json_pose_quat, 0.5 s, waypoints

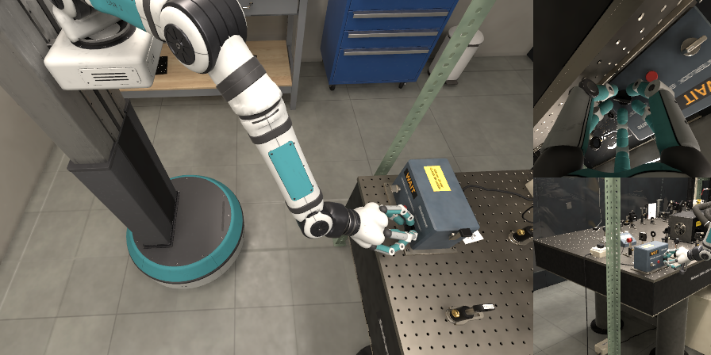R 744 -392 951, 92 0 -38, 38 -13 92, 32, tips 0 -24 147, 23 -7 147, 14 19 147, -14 19 146, -22 -7 147. Camera 401 -654 1614, 2 54 -84, 100 -5 0
{"arm": {"position": [0.744, -0.392, 0.951], "rotation": [0.367, 0.623, 0.550, 0.419], "gripper": 0.032, "thumb": [0.000, -0.024, 0.147], "index": [0.023, -0.007, 0.147], "middle": [0.014, 0.019, 0.147], "ring": [-0.014, 0.019, 0.146], "little": [-0.022, -0.007, 0.147]}}

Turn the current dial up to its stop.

{"arm": {"gripper": 0.019, "thumb": [0.000, -0.012, 0.147], "index": [0.015, -0.005, 0.147], "ring": [-0.009, 0.012, 0.146], "little": [-0.023, -0.007, 0.147]}}
